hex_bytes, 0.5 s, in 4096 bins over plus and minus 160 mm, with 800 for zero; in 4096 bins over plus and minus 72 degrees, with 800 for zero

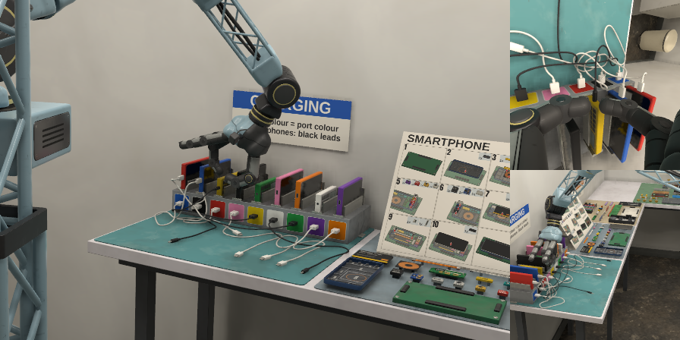R -62 374 1746, -47 86 22, -76 -52 40, 9, tips 0 -18 157, 30 123 158, 0 15 160, -30 124 157. Camera 495, 1 20 98, 100 -5 0

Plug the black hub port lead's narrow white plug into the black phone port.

A3B78C7AA82E80278FE968007E47FF800800800800818801800800800
